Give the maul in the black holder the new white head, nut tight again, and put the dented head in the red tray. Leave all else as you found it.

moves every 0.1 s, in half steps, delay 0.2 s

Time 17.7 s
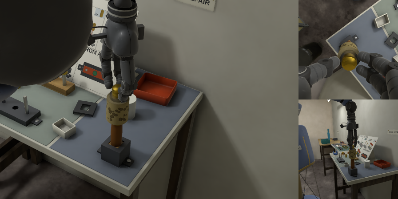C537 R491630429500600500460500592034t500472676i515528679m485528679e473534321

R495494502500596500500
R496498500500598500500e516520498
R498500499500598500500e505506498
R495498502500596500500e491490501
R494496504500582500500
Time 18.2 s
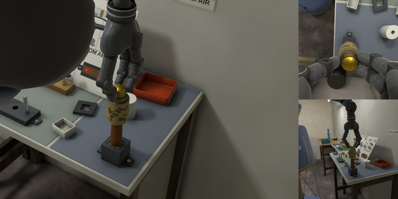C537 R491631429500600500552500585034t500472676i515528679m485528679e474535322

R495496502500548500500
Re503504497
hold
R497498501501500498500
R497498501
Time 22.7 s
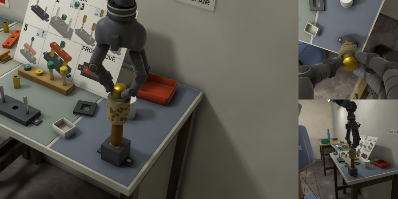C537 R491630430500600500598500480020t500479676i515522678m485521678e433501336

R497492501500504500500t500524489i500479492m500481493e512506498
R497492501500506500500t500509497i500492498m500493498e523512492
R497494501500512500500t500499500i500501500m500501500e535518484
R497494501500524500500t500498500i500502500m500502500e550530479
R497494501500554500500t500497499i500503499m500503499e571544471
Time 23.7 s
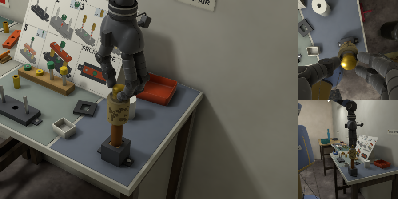C537 R491630430500600500564500423031t500473676i515527678m485526677e449510328

R497500501500606500500
R497498501500606500500
R499498502500604500500e533528494
R500498500500604500500t500499500
R497498501498604499500
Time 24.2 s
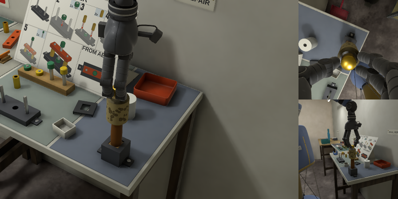C537 R491630430500600500474500403032t500473676i515527678m485526677e458518325

R497498501500604500500m500501500e528526496
R497498501500602500500m500501501
R498498499500602500500t500499501
R496500498500602500500e523526497
R496500498500600500500
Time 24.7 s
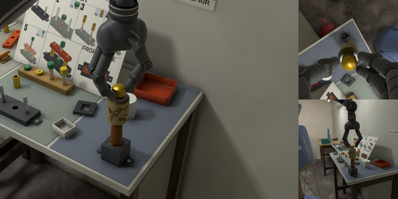C537 R492630430500600500407500463033t500472676i515527678m485527678e464524323

R496496500500600500500
R497496501500600500500e522522498
R497498501500600500500
R496498500500600500500e518520499
R496500500500600500500
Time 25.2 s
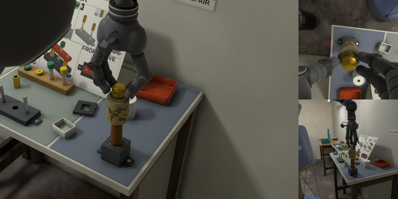C537 R492630429500600500414500550034t500471677i515527678m485527678e470530322

R496498498500602500500e518522499
R496498500500600500500
R494498500500596500500e498498499
R495498502500594500500e491490501
R495496502500596500500
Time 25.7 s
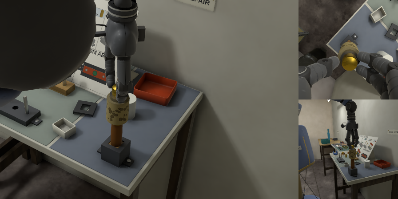C537 R491630429500600500486500599034t500471677i515527678m485527678e474535321

R496498500500598500500e516518498
R498500499500598500500e505506498
R497498503501594498500e491490501
R494496504501582498500e496494500
R495496502500548500500
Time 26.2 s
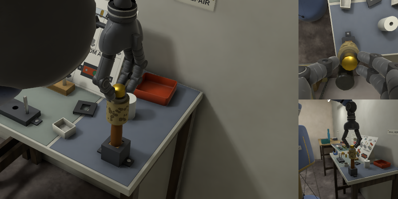C537 R491631429500600500566500575034t500471677i515527678m485527678e474534321

hold
R498500499500502500500
hold
hold
hold
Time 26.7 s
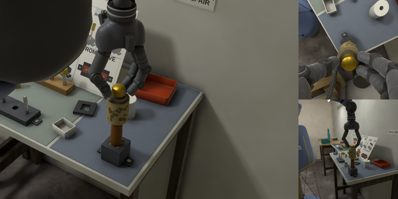C537 R491631429500600500586500552034t500471677i515527678m485527678e473533322

R499498502500498500500t500503500i500499500m500498500e496496500
R499498502500494500500t500511500i500491500m500490500e488488502
R497496501500488500500t500505498i500497499m500497499e491490501
R497496501500476500500t500513495i500490497m500490497
R497496501500448500500t500522489i500483493m500483493e494492500
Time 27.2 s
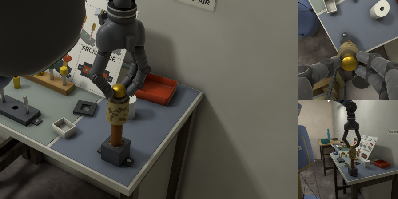C537 R491631429500600500584500554025t500476677i515524678m485523678e472532322

R499496502500418500500t500528486i500477491m500478491
R497494501500402500500t500527487e484482502
R498494499500400500500i500477492m500479492
R497492501500398500500t500527488e480478502
R500492500500398500500e478478506
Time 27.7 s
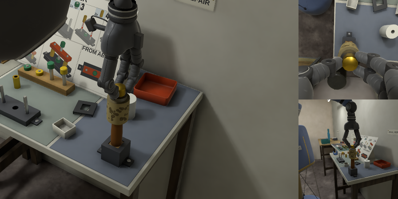C537 R491631429500600500537500593020t500479675i515522677m485520677e469528322

R499492502498400499500e477476508
R499494502498400499500e480478507
R497494501500398500500
R497492501500398500500e477478508
R499492502499396497500e473474513
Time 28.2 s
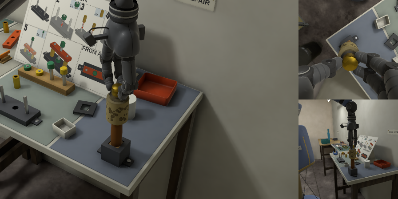C537 R492631429500600500458500591020t500479675i515522677m485520677e463523323

R498492504499394497500e470474514
R497492503500394500500e473476513
R497492501500396500500e470474514
R497492501501394498500e470474514
R497492503501394498500e470476516
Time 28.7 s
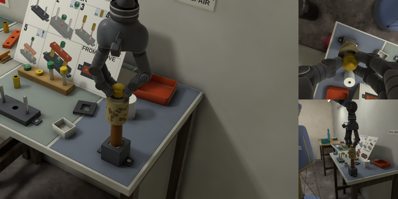C537 R492631430499600500401499510020t500479675i515522677m485520677e456516326

R497492503501394498500e467476517
R497492503501396498500
R497492503501394498500i500476490
R497492503501394498500e466476520
R496490500501394498500e461474521
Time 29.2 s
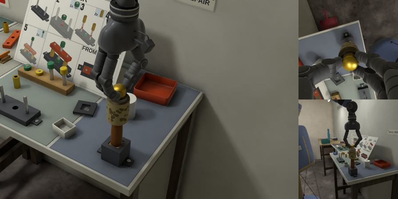C537 R492630430499600500434499425020t500479675i515522677m485520677e448509330

R496490500501394498500e461476521
R496492500500396500500e466478520
R496492500500396500500
R496492500500396500500e474486515
R496490500501396498500e487494505
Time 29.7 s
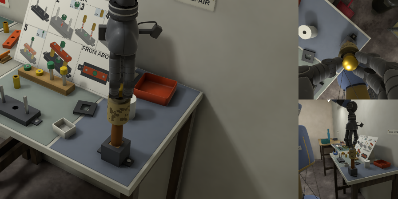C537 R491630430499600499522500403020t500479675i515522677m485520677e437503335

R496492498500398500500e498500499
R496492498500400500500e505502498
R498492499500402500500e504502500
R497492501500432500500e504502500
R496492500500470500500
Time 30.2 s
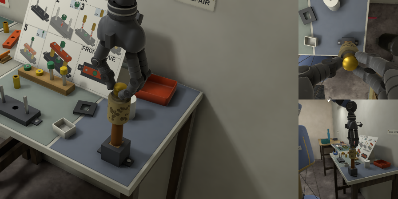C537 R491630430500600500587500451020t500479675i515522677m485520677e433500337

hold
hold
R497494501500504500500t500523490i500479492m500482493e513506499
R497494501500506500500t500510496i500491497m500492497e523512492
R497494501500512500500t500499500i500501500m500501500e534520486
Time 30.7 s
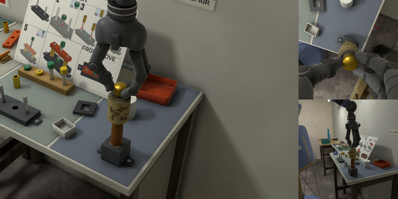C537 R491630430500600500598500479020t500479675i515522677m485520677e433500336

R497494501500524500500t500498500i500502500m500502500e548530479
R497492503500554500500t500498500i500503500m500503500e571544471
R497496503500586500500t500498500i500503500m500503500e569546475
R499500502500602500500
R498500504500606500500t500499499i500501500
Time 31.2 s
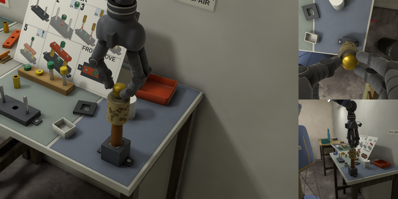C537 R491629430500600500588500452027t500475676i515525678m485523678e443506331

R497498503500606500500
R497498501500606500500e535528495
R499498502500604500500t500499500m500501500
R499498502500604500500t500499501m500502500
R498500499500604500500t500499501e532528496
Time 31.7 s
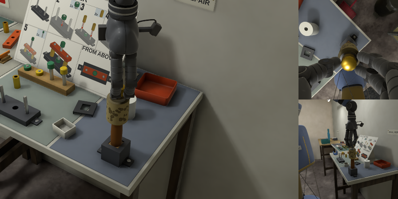C537 R492630430500600500512500401030t500474675i515526678m485525678e454514326

R498498499500606500500t500499501i500501500
R497498501500606500500t500499500m500501500
R497498501500604500500t500499500e528528496
R498498499500602500500
R497496501500600500500e523524497
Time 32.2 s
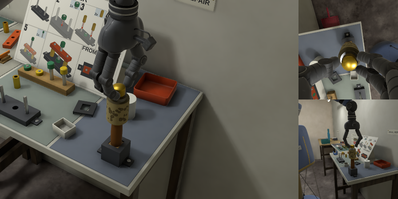C537 R492630430500600500426500432033t500472676i515527678m485527678e462521324

R498498499500600500500
R496500500500600500500e522524498
R496498498500600500500
R496498498500600500500e520524498
R496498500500602500500
